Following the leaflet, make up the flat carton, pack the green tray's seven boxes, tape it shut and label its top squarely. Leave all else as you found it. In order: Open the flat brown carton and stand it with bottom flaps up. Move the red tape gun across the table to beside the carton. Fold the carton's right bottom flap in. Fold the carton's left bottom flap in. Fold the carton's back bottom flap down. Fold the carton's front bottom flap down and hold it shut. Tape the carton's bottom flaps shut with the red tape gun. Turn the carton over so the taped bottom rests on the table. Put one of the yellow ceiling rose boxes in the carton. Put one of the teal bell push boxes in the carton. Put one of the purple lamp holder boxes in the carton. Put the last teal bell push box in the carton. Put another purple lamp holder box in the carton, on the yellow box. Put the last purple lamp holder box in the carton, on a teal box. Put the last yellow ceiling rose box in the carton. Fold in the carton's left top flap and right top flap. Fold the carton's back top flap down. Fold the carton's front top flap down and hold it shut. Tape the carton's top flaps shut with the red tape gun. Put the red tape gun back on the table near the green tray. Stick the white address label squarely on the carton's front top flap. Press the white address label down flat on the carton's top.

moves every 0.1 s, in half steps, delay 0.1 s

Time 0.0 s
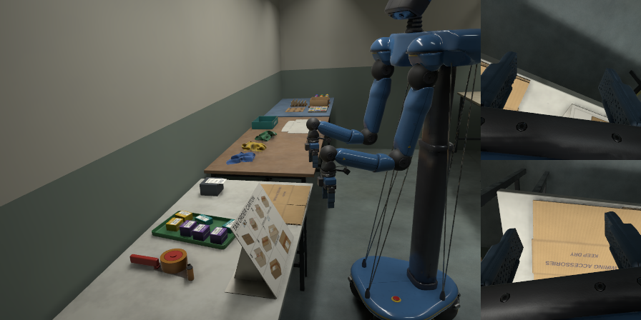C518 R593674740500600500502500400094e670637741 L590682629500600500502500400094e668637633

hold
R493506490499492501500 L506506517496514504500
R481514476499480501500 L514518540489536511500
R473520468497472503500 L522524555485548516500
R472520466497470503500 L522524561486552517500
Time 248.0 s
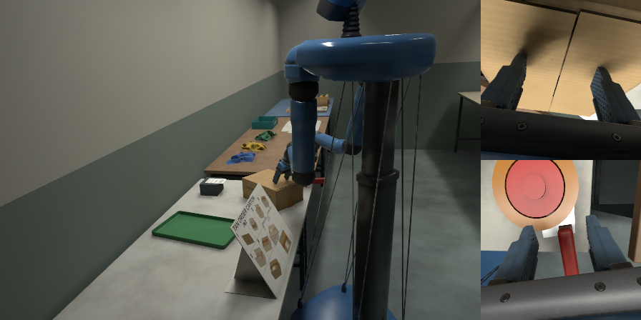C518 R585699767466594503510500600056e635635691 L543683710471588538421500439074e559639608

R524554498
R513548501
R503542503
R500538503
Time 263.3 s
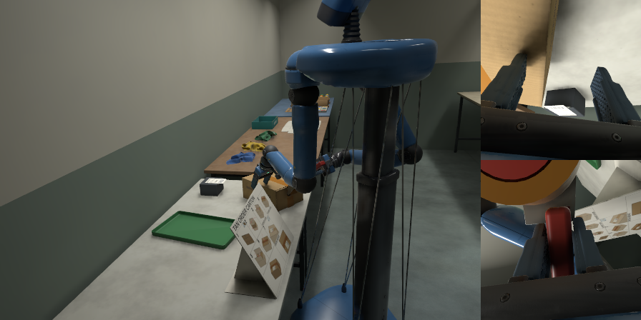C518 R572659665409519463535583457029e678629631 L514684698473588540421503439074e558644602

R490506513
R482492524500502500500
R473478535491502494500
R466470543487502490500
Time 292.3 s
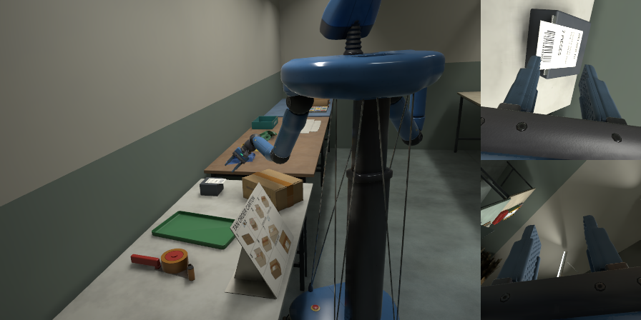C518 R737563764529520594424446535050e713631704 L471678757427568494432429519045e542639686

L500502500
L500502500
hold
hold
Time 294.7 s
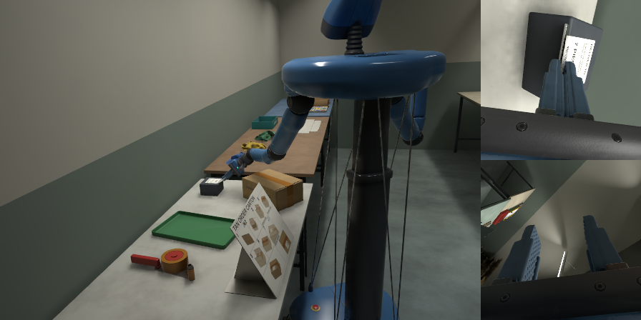C518 R737563764529520594424445535050e713631704 L461694756420560495440422516002e538635690

hold
hold
hold
L508506497
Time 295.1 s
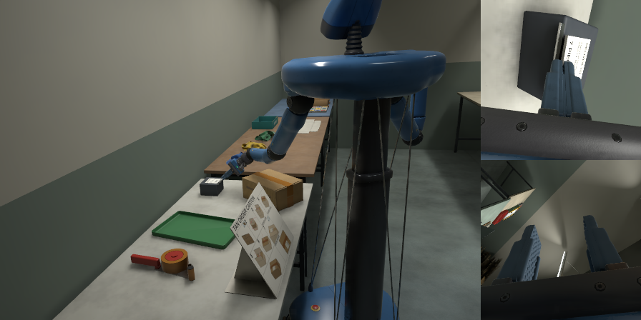C518 R737563764529520594424445535050e713631704 L460693757420559496441421516000e538635689

L520498494
L535492490
L545488486
L551478486
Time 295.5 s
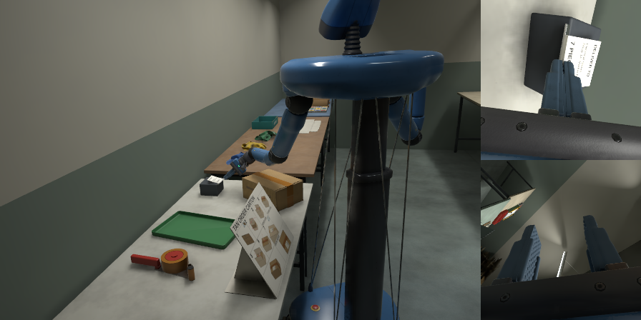C518 R736563765529520593424446536050e713631704 L467692755421561495440422517000e542640685

L551470486
L551462486
R493502501500498500500 L554456483500502500500
R468516513494486500500 L548458483501502504500
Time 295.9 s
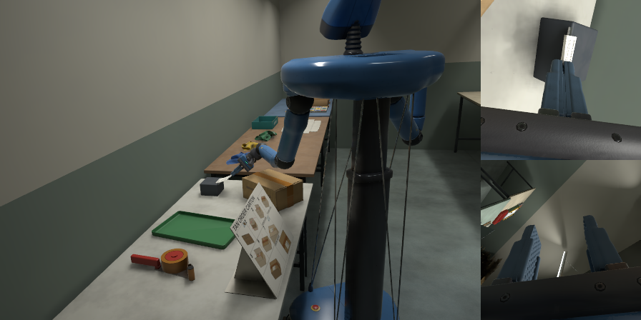C518 R736563765529520594424446535050e713631704 L478684752421561496439422517000e548645677

R436534524490472501500 L539464480503504508500
R403548533484462501500 L528472480503506511500
R379556535482454502500 L523480480504506513500
R370560529483452500500 L520484480506508511500
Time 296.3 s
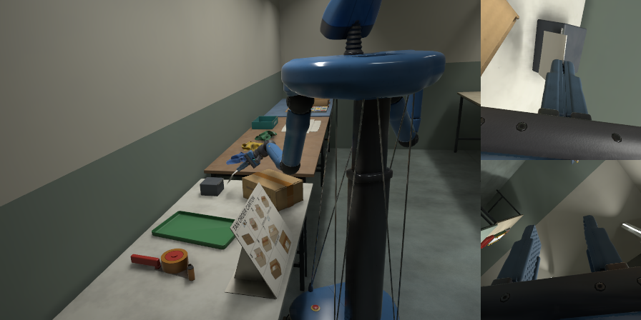C518 R717573771503530595417448519050e706634706 L485677747416555501446417517000e553650669

R369560522484454501500 L521484479506508511500
R367558515484456501500 L521484479506508511500
R366556508486456500500 L523484477504510510500
R366554502487458499500 L523488477504510510500
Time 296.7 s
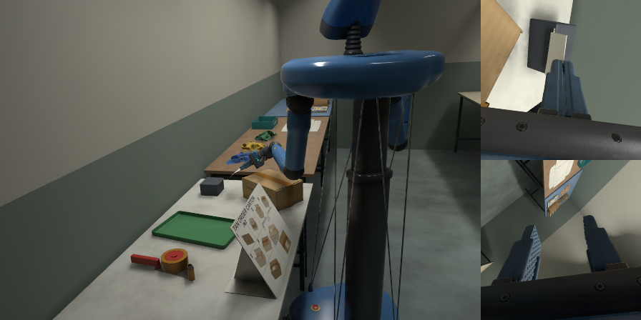C518 R687586775472541587414448496050e693640707 L490674743413548509454413517000e556653659

R367554498487460499500 L523488477504508510500
R368552494487462499500 L523490477504508510500
R370550489489464500500 L524490476504508510500
R368548482490466499500 L525490474504508510500
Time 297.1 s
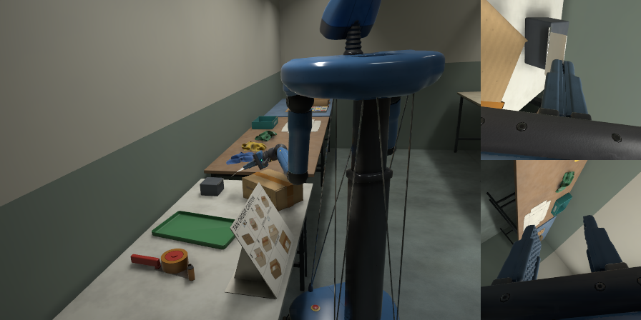C518 R658598774449548571418448477050e679644706 L496672737410541517462409517000e559655649

R371546477490468496460 L525490474506508508500
R373544472490468496460 L525492474506508508500
R373544470489468494460 L525492474504508510500
R373546464490470493500 L527492473506508508500
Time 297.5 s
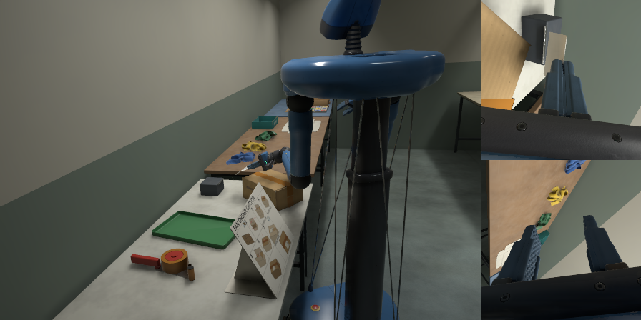C518 R630608769436555553423448462038e666647702 L501670732409534524469406515000e560656638

R375546461490470493462 L527492473506508508500
R377544457489470492500 L527492473504510507500
R380544454490472490500 L528492474504510507500
R381544453491472489500 L527492473504510507500
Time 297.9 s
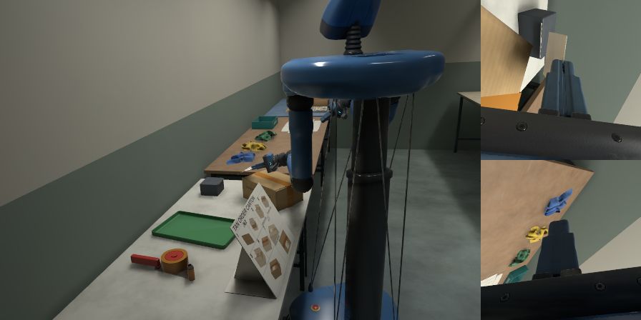C518 R602618759430563534430450449000e655648698 L507668726409528532475404514000e561656628

R381544450490470487500 L527492473503510506500
R382542448489472486500 L527492473503510506500
R382544448487472485500 L527494473503510506500
R384542447487472485500 L527494473501512504500
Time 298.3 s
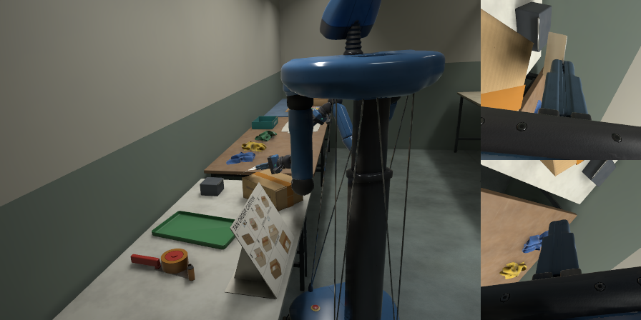C518 R576628748433573513437452439000e643647697 L514666720411523539481403513000e559654617

R384542444489472483500 L525494474501512501500
R387540444490474482500 L524492473501510501500
R388538443490474482500 L524492473500510503500
R389536444490474482500 L524494473500512503500
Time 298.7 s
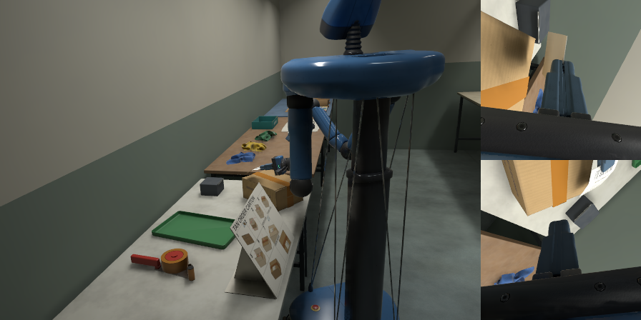C518 R551638735443582493444455430000e629641698 L519665714414521547483402514000e555651608

R394534445491476480500 L522494474501512501500
R401530447493478482500 L521494476503510503500
R408528448494480483500 L521494476501510504500
R412526450494482483500 L523494477501512504500
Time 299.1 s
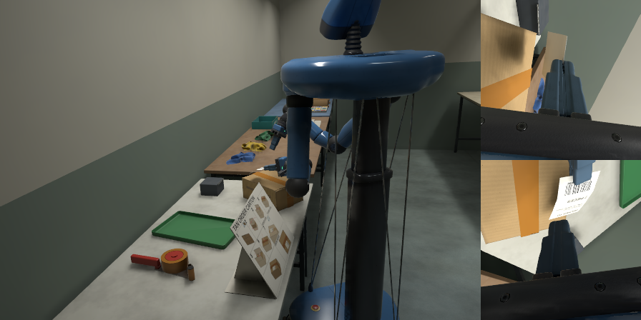C518 R529645723458588479451458423000e613631697 L524664708418519554487402514000e550648600

R421524452496484484500 L521494479503512503500
R452514472499490490500 L513496487503506503500
hold
hold
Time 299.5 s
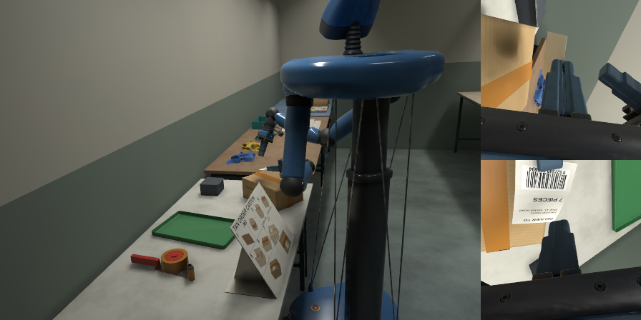C518 R518649716467591474454461420000e603623696 L527663705421517559489401513000e546645596

R503496506
hold
hold
hold
